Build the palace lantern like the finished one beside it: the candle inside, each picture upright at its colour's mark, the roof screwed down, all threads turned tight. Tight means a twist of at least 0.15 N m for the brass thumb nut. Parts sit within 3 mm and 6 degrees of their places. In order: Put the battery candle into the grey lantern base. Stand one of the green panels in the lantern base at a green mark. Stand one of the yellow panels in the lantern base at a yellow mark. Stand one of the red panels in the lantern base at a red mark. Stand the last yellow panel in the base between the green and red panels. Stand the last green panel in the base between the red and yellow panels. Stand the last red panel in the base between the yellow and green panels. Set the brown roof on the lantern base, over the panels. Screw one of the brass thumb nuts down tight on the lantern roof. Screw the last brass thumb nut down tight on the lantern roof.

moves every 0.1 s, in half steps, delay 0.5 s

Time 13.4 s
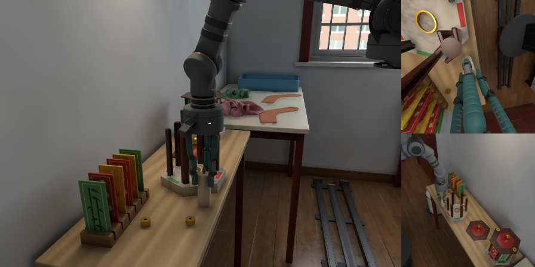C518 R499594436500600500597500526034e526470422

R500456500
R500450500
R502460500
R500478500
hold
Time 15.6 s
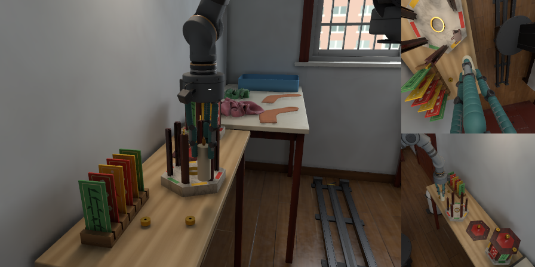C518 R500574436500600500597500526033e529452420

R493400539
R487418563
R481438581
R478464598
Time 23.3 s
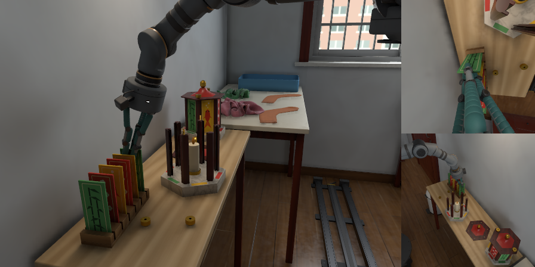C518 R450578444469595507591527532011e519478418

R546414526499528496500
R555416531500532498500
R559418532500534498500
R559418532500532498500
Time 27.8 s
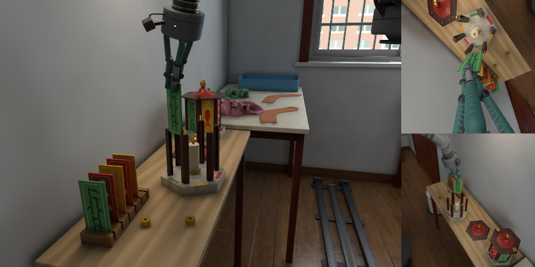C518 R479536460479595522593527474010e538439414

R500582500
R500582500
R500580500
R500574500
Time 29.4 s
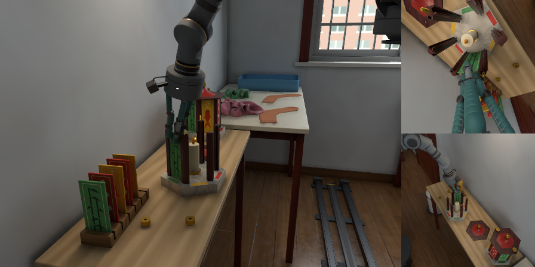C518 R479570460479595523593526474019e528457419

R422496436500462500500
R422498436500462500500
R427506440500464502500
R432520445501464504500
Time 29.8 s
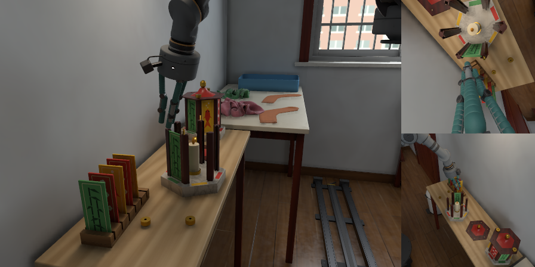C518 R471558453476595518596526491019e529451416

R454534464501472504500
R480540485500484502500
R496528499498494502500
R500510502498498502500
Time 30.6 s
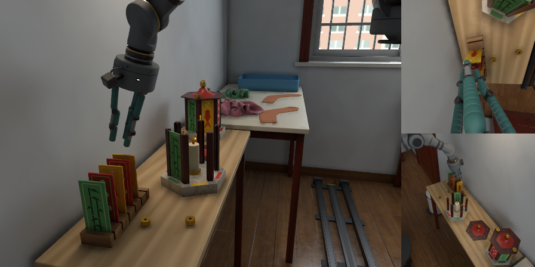C518 R448565434470595507591526531030e519466411

R497546494
R498544498
R501536504
R501528506500500500479
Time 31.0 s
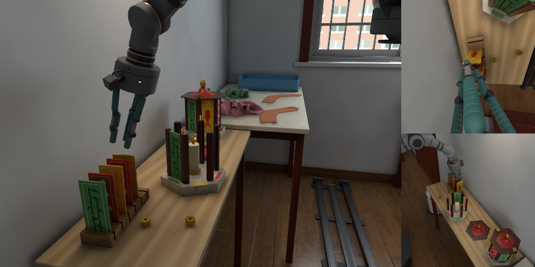C518 R448567434470595506591527531030e519467411

R501516504
R500506500
hold
hold
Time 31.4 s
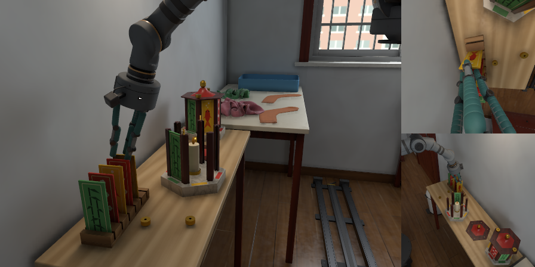C518 R448575434469595506591527532030e517474412

R500500500
hold
R500500500500500500497
hold
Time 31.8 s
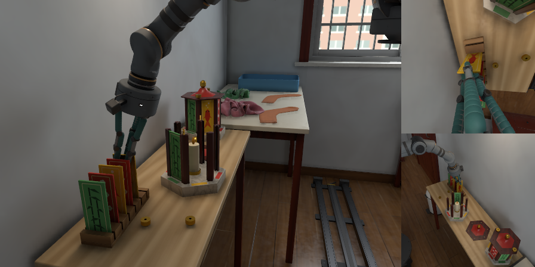C518 R448578434469595506591527532012e517475412

hold
R500474500
R500446500
R502422500500496500500
R505408503500492500500
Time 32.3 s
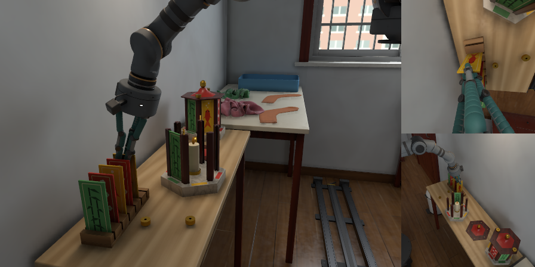C518 R448578434469595506591527532011e517475412

R510398513500488498500
R517398522500486498500
R525404533500486498500
R534412544500486498500
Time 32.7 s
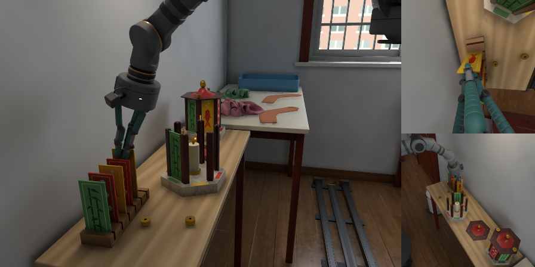C518 R448570434469595506591527533010e519468411

R542422557500486498500
R552436567498486498500
R557448575498486498500
R560460580500486500500
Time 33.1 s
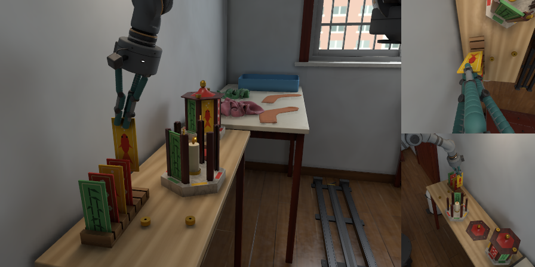C518 R450548437469595504587527541010e525454414

R562470582500486500500
R564478582500486498500
R562480584500486500500
R562482584500486500500
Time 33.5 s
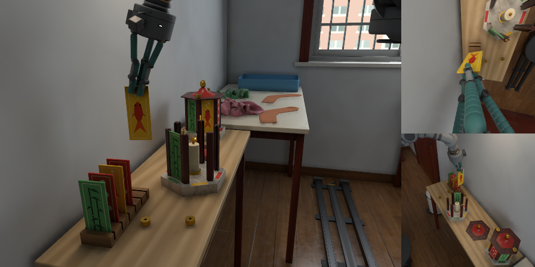C518 R460532450469595500583527549010e534447423

R564488582498486500500
R559498576498486500500
R540520555500490500500
R520536525500494500500
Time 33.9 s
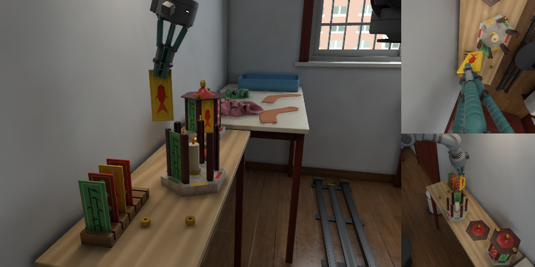C518 R474526467469595497577526558010e543445436

R505528507502496500500
hold
hold
hold
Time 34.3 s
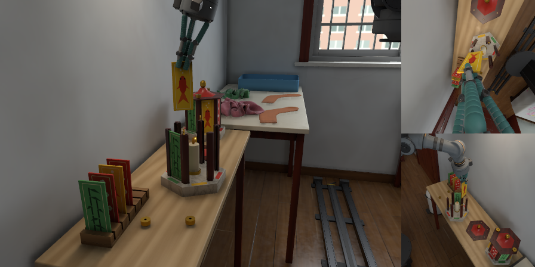C518 R487524485469595493570528566010e550450448

R500502500
R498506498
R498508500
R500510502498500498500
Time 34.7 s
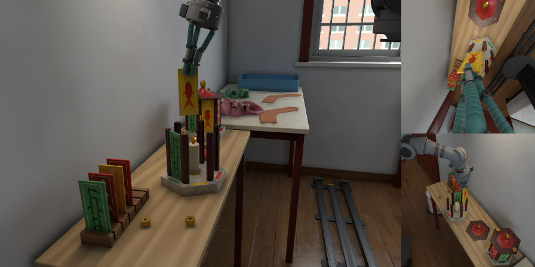C518 R488529486469595493569527568010e551451449

R500512502
R498512502
R498510500
R500510500
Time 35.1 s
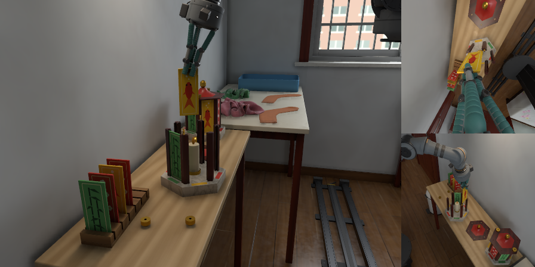C518 R488530486469595493569527567010e550452449

R500512500
R500512500
R500512500
hold
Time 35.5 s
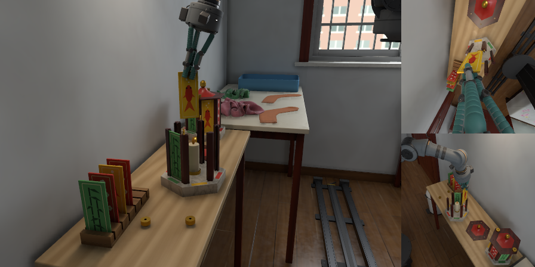C518 R488532487470595492569527567010e550454450

hold
R500500500
hold
hold
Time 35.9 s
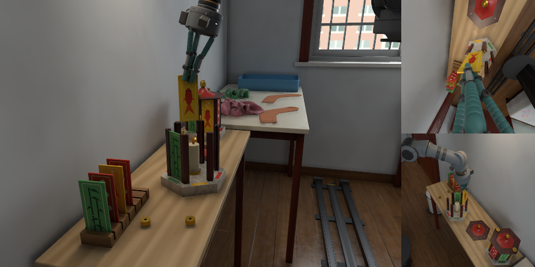C518 R488535487470595492569527567010e550454450

R500516500
R500540500
R500562500
R500576500
R500582498500498500500
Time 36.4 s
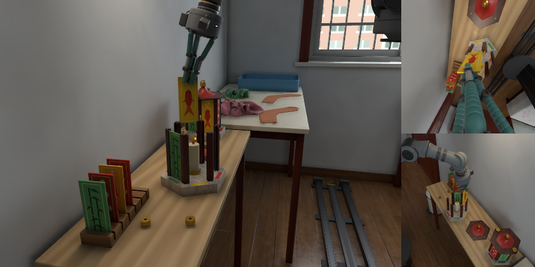C518 R488535487470595492569527567010e550455450

R500582500
R500580500
R502578500
R502562500
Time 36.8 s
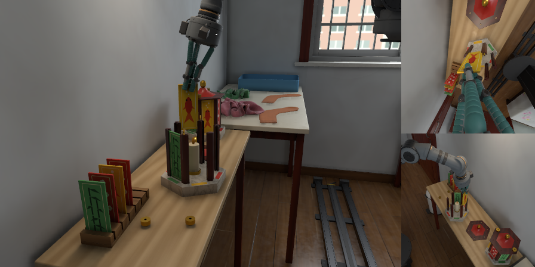C518 R488545487470595492569527567010e548459451

R500542500500500500508
R500522498
hold
R500502500
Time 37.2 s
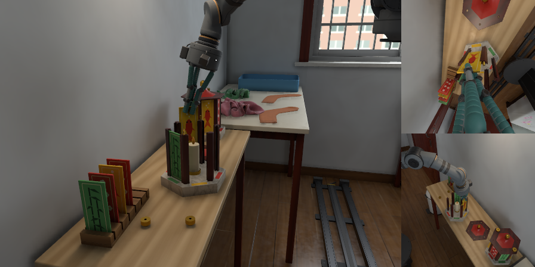C518 R488565487470595492568527568010e546469454

hold
hold
hold
R500474500
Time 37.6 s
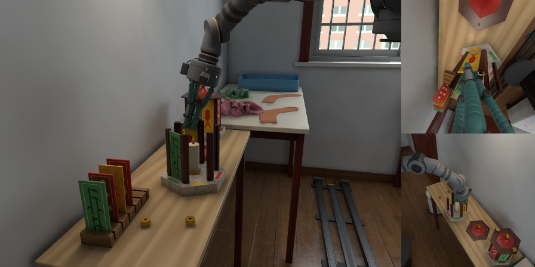C518 R488571487470595492568527568019e545473454

R499448496500502500500
R487436478500506500500
R471440456500512498500
R454460432499514496500
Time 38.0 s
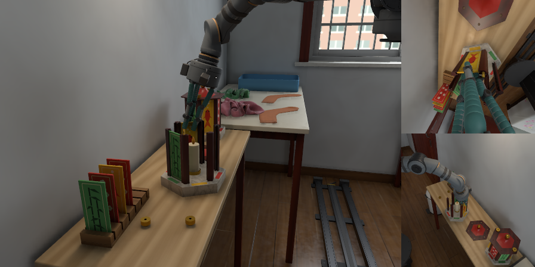C518 R488572487470595492568527568019e545474454

R444484419499516496500
R441498413499516496500
R443498413500516498511
R443496413500516498500
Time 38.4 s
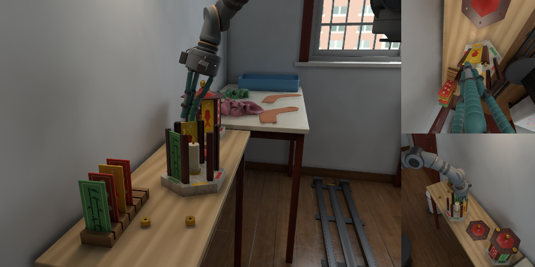C518 R485559482470595494572527564019e544463449

R443498413500516498500
R441498413502516498500
R441498413502516498500
R441496413500516498500
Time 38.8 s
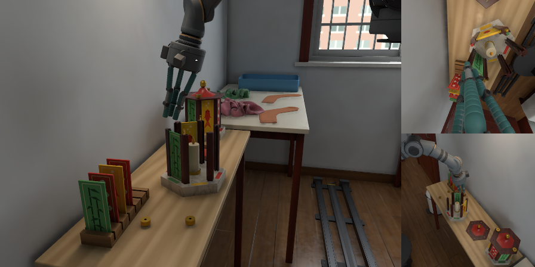C518 R473557464471596497579525555020e535458435

R443500415500516498500
R444510419500516500500
R449522424500514500500
R467534450502512500500
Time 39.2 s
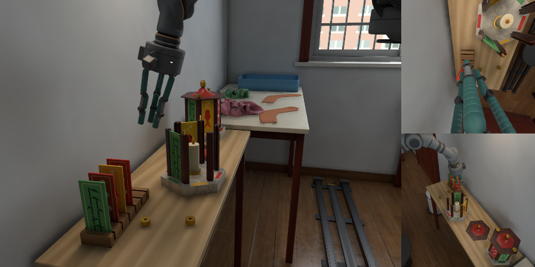C518 R460557445473596501586524545030e526458421

R485540480
R498526498500502502500
R501508504
hold
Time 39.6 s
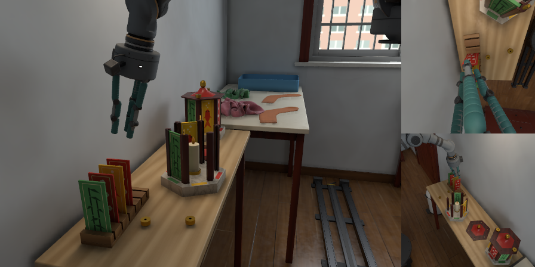C518 R448559427475597504591522535030e518464407

hold
R498520500
R499540504
R499548504
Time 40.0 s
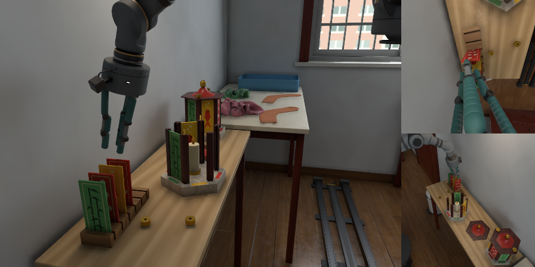C518 R446564425475597505592522532030e516468405

R498544502
R500538500
R500528500500500500479
R498516500
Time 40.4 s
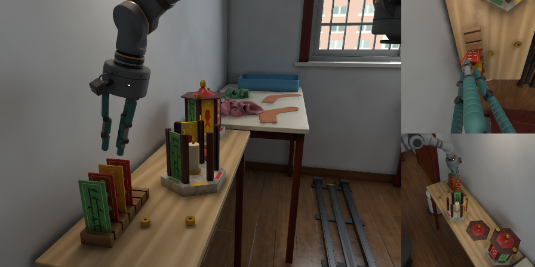C518 R446569425475597505592522532030e516472405

R500508500
hold
hold
hold
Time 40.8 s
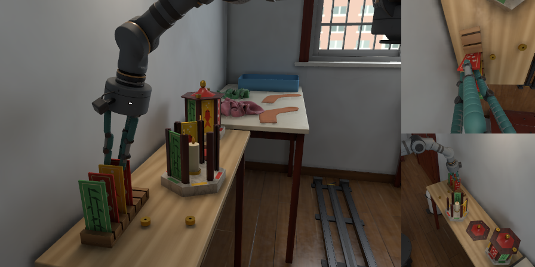C518 R446577425475597505592522532029e515478406

hold
R500500500500500500497
hold
hold
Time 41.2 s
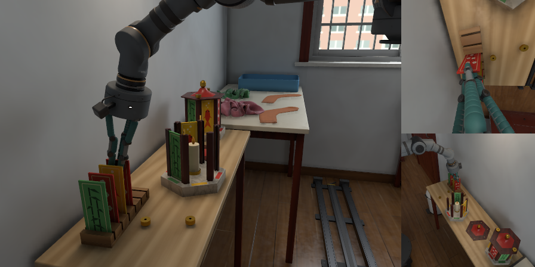C518 R446578425475597505592522532011e515479406

R500472500
R500442500500498500500
R502420502500488498500
R508412503501478496500
R511408508501468496500
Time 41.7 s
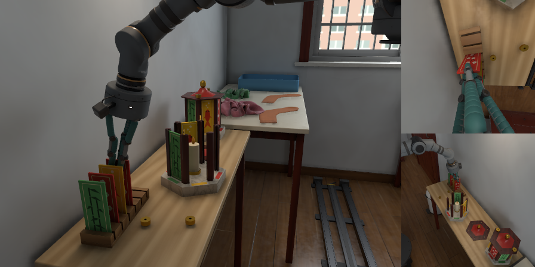C518 R446578425475597505592522532010e515479406

R520412511501464494500
R529414520501462494500
R538420525499460494500
R549426531499460494500
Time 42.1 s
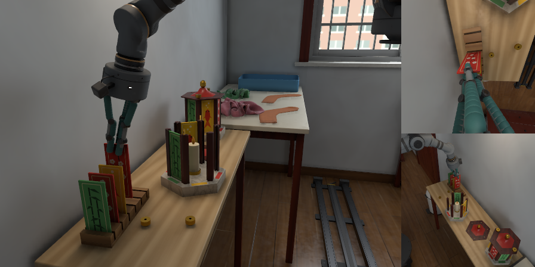C518 R447560426475597503588521543010e517468406

R556434537499462496500
R564444541499462496500
R569452545497460496500
R571462546497460496500
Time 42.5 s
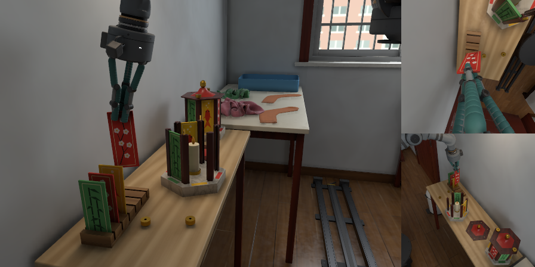C518 R452544429478598498575518564010e522458411

R576468550497460496500
R578474550498462498500
R576478552498462498500
R576478552498460498500
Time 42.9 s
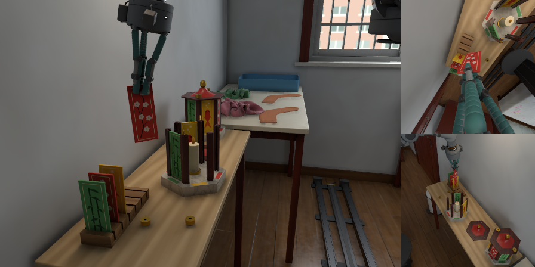C518 R467529439482598491551517584010e531448419

R576480552496460499500
R578482552496462501500
R578488552496462501500
R576506548496462501500
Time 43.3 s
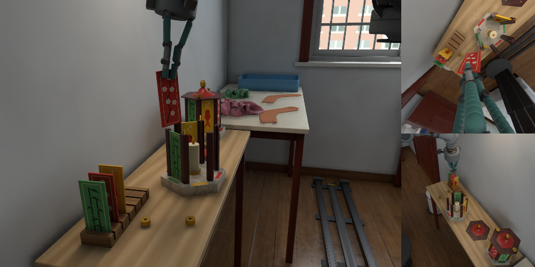C518 R482524449485598486528518594010e541442428

R565526543496464503500
R542542528496470503500
R518546512498480500500
R504532501500490498500
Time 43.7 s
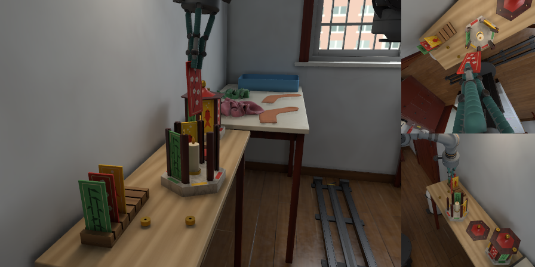C518 R500520461490597479496520598010e551439437

hold
R500500500500500500500
hold
hold
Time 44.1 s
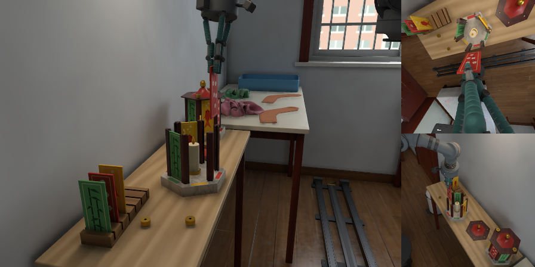C518 R508528467492597475478522595010e555442445

R498504500
R498508500
R498510500500500502500
R498512500
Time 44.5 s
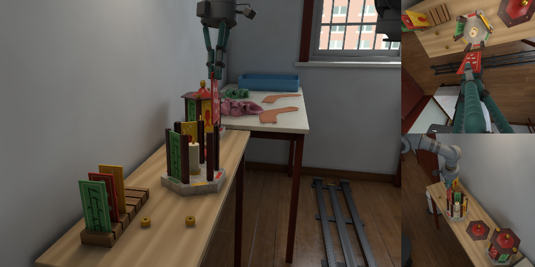C518 R508530466493597475476523595010e554443445

R500512500
R500510500
R498510500
R498512500
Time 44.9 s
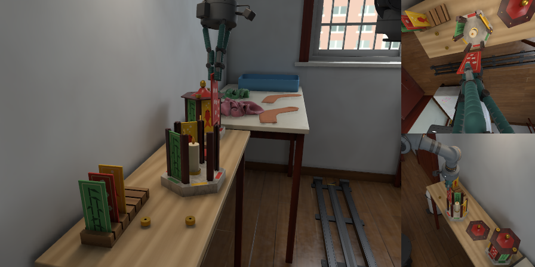C518 R508531466492597475476522595010e554444445

R500512500
R500510500
hold
R500502500
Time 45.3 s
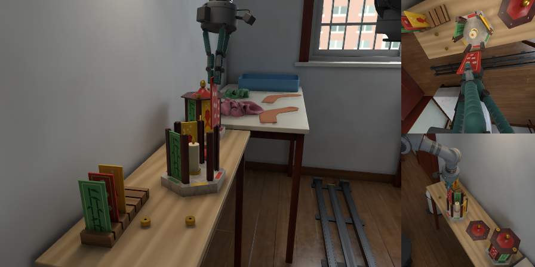C518 R507534467492597475476522595010e554444446

hold
hold
R500522500
R500548500
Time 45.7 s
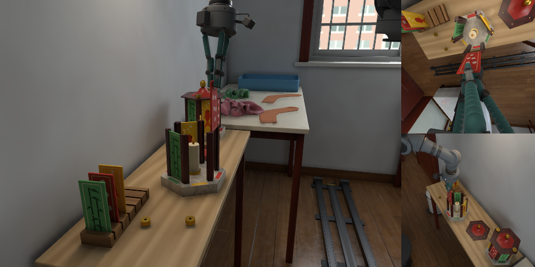C518 R507536467492597475476522595010e553445446

R498570500
R498580500
R500582500
R500580500
R498580500
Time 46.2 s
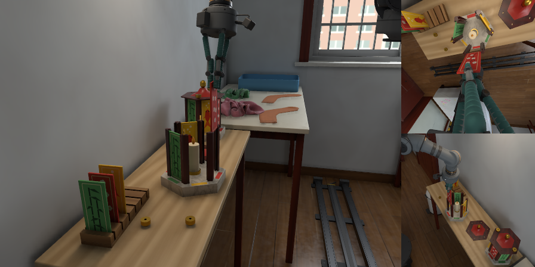C518 R508539466492597475476522595010e552447447

R496574501
R496556499
R496536499500500500508
R496518499
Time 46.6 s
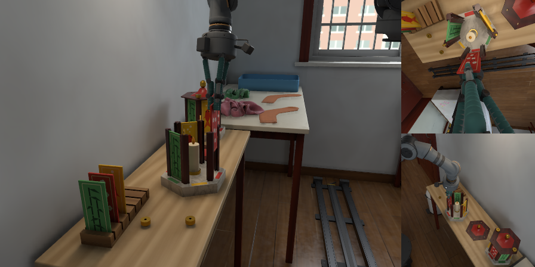C518 R508556467492597475476522595011e549455450

R496506499
hold
hold
R500472500
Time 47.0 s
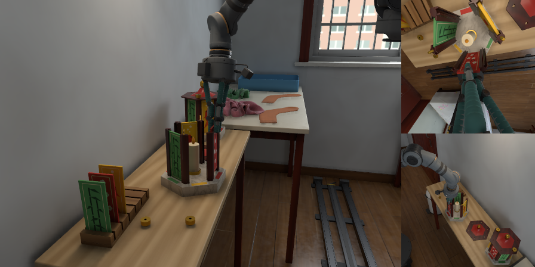C518 R508571467492597475477522595012e547464452

R498446498500502500500
R486436490502514500500
R468442476504528497500
R446460463504536497500
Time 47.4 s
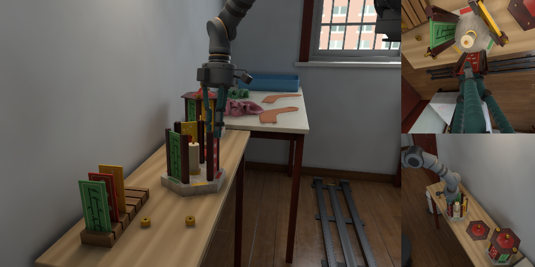C518 R507572466492597475477522595019e546464452

R431480453504538499500
R436496448504538497500
R441496452504538497500
R443496452502538500500
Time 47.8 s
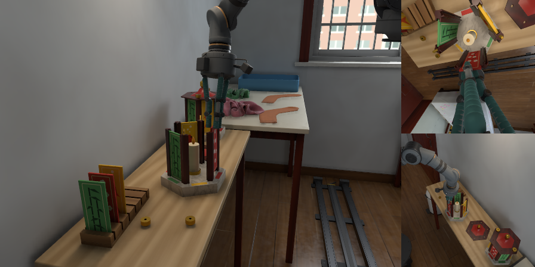C518 R506562465491597477484522596019e547455448

R439496452502538500511
R438498450502538500500
R438498450502538502500
R440498450502538502500
